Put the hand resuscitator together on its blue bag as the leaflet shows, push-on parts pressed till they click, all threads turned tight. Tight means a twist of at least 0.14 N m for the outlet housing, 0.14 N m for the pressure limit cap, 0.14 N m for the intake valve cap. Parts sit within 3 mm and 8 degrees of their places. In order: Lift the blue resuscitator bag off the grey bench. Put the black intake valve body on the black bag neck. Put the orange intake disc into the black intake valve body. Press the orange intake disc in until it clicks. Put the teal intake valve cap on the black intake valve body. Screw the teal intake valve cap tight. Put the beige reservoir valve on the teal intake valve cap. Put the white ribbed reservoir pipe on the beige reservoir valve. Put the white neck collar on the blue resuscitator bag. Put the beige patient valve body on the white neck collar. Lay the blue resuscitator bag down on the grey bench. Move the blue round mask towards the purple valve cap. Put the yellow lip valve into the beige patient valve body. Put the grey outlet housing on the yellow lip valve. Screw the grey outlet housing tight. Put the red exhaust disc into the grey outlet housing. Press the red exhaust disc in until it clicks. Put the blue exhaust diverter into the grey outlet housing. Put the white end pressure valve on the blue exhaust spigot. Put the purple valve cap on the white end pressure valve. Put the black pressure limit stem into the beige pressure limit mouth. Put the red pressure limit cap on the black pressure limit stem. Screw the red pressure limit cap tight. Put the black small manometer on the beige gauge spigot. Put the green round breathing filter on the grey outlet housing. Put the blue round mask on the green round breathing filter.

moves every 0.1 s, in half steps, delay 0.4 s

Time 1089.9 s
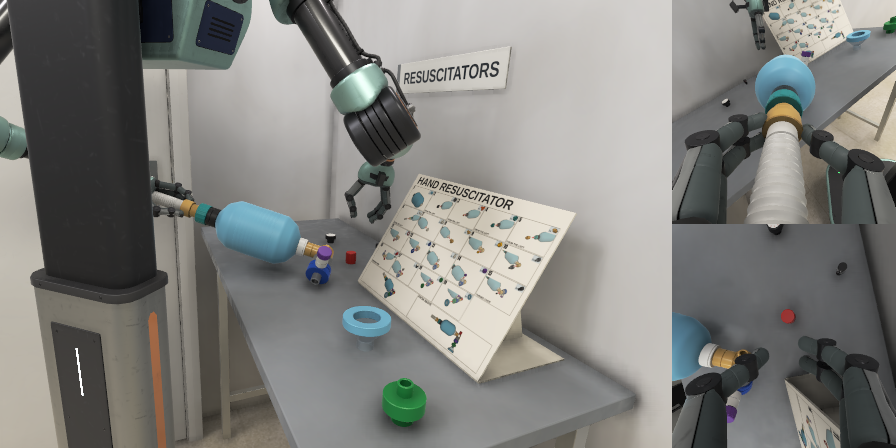C515 R520561512479595524597517519031t500476645i512523647m488523647e517504419 L405561507593537496481538409032t500525644i512475646m488476645e323503445

R538526542497504491500 L498500488534512488500
R539530539494502489500 L498498488534510488500
R537532540492500488500 L498500488535510490500
R535532539492498488500 L497498486535510490500
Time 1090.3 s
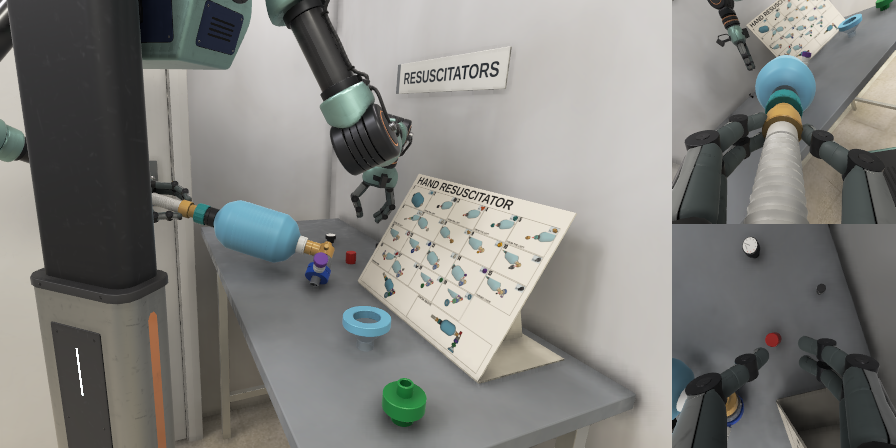C515 R525564524483595526598514512031t500476645i512523647m488523647e512510431 L405561505595531497478559422032t500524644i512475646m488476645e323502443

R529534541490496489500 L497498484537512489500
R525532540488492489500 L497500484537512489500
R513528542486488490500 L497500484537510489500
R504522541486486490500 L497500484537510491500
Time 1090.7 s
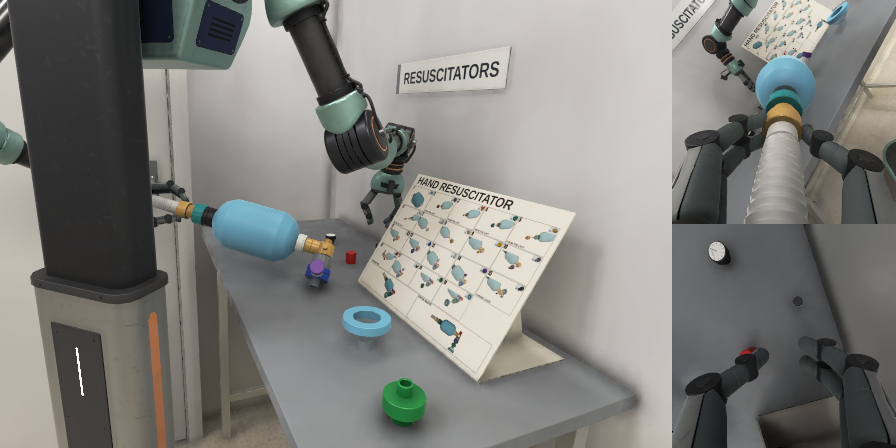C515 R533571532490597522599508511031t500475645i512523647m488523647e509512444 L405561502597525496478577440032t500524644i512475646m488476645e323502443

R494518542484482491500 L496498482539512490500
R488514538484482491500 L496498482539512490500
R485506531487484494500 L495498487531510491500
R488502521490486495500 L497498491521506495500
